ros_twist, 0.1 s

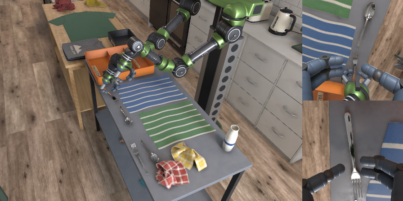R 794 13 28, 0 0 -100, -98 -19 0, 26, tips 0 -22 129, 12 21 130, -12 21 130. L 740 159 204, 0 1 -100, 98 17 0, 29, tips 0 24 129, 12 -23 130, -12 -23 130. Base. Camera 1150 1271 1083, -36 -67 -65, -90 43 5

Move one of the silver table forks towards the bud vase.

right_twist: {linear: {x: -0.006, y: 0.001, z: -0.040}, angular: {x: 0.00, y: 0.00, z: 0.00}}
right_gripper: {position: 0.026}
right_thumb: {thumb_x: 0.000, thumb_y: 0.000, thumb_z: 0.000}
right_index: {index_x: 0.000, index_y: 0.000, index_z: 0.000}
right_middle: {middle_x: 0.000, middle_y: 0.000, middle_z: 0.000}
left_twist: {linear: {x: 0.000, y: 0.000, z: 0.000}, angular: {x: 0.00, y: 0.00, z: 0.00}}
left_gripper: {position: 0.030}
left_thumb: {thumb_x: 0.000, thumb_y: 0.000, thumb_z: 0.000}
left_index: {index_x: 0.000, index_y: 0.000, index_z: 0.000}
left_middle: {middle_x: 0.000, middle_y: 0.000, middle_z: 0.000}
cmd_vel: {linear: {x: 0.000, y: 0.000}, angular: {z: 0.00}}
